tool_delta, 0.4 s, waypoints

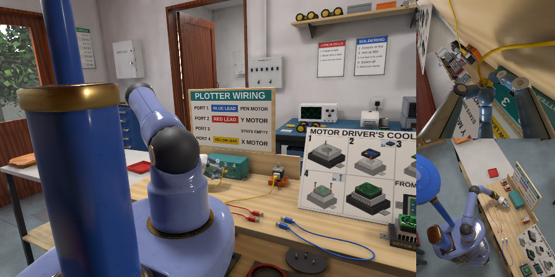R 49 414 1086, 92 37 13, -25 28 93, 17, tips 0 10 130, 19 3 145, 18 -10 95. Base. Camera 485, -1 24 97, 100 6 0

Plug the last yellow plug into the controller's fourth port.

R512500496499529549485t500498502i479495489m500500500 B500500500
